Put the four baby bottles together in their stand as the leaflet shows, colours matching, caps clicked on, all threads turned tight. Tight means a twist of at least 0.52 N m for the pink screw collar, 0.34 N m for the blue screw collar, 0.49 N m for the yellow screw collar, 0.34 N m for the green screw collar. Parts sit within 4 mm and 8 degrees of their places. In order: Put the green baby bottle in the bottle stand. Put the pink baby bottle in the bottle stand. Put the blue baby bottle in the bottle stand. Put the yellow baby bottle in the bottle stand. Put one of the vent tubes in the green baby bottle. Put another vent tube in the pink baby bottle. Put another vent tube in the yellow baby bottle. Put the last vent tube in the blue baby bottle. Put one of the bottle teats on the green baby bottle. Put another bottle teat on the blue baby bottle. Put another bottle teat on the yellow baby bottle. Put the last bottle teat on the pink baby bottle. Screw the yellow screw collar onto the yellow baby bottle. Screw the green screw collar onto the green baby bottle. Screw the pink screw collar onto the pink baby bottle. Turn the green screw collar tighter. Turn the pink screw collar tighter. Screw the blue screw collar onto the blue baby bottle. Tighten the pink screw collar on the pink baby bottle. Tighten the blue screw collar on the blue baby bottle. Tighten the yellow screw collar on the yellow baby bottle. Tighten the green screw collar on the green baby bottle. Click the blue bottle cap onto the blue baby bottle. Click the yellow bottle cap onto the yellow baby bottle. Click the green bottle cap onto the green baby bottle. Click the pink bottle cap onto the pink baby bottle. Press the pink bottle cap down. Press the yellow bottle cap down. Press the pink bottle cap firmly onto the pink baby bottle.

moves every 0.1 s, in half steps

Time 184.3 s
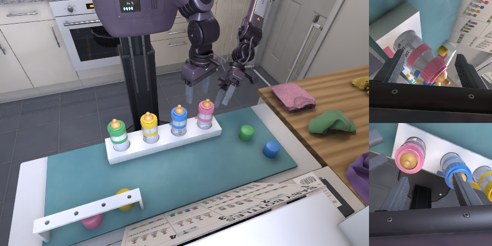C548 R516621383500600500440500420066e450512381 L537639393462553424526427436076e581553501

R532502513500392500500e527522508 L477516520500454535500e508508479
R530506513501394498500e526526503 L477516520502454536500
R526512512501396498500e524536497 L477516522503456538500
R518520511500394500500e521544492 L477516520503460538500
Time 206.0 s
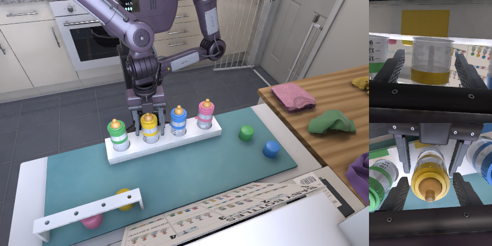C548 R476638368500600500597500524066e424514365 L476652365507539408600500507076e534623470

hold
hold
hold
R499498502500498500460 L499500504500500500460
R499498502500498500460 L499500504500500500460
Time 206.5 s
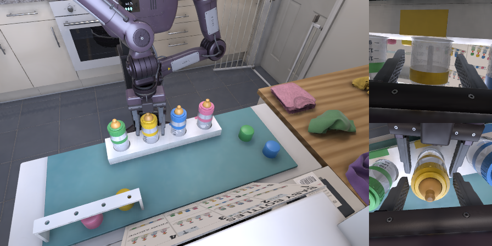C548 R476638368500600500597500524066e424514365 L477652365507539408600500507076e534623470

R499498502498500499460 L499498502500500500460
hold
L499498502498500499460
R498500501500500500460 L499500502498500499490
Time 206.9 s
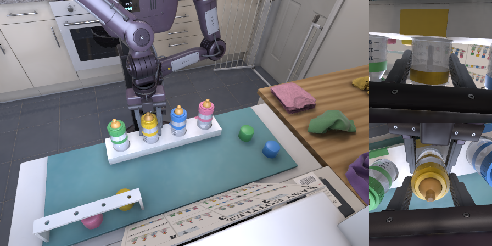C548 R477638368500600499597500524053e424514365 L477651365507539408600500507054e534623470

R498500501502500501490 L499500502500500500490
R498500501502500501490 L499500502500500500490
R497502503500508500490
R499504504500524500500
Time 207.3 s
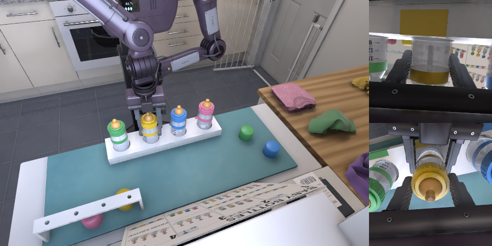C548 R476638368500600499598500520053e423514365 L477651365507539408600500507054e534623470

R499506502502550501500
R499506502502578501500
R499506504501596498500e473548471
R497506503501602498500
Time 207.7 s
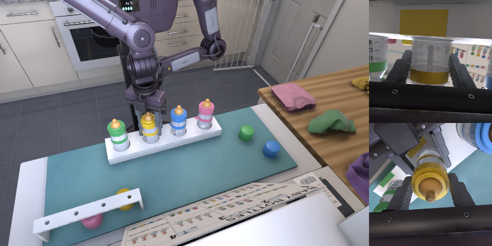C548 R476638368500600499592500461053e420520362 L477651365507539408600500507054e534623470

R498506501502604499500
R499506502502606499500
R499506502501604498500
R499506502501604498500
